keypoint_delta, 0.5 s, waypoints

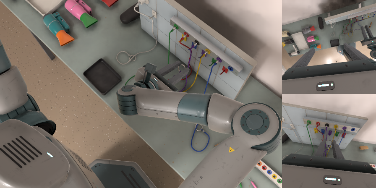R 64 930 459, 59 52 62, 72 0 -69, 28. L -187 629 699, 0 100 0, 63 0 -78, 128. Base. Camera 1185, -7 93 37, 100 7 0

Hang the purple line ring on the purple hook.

R531517528523498479483498517 L501500499499500501499499501 B500500500
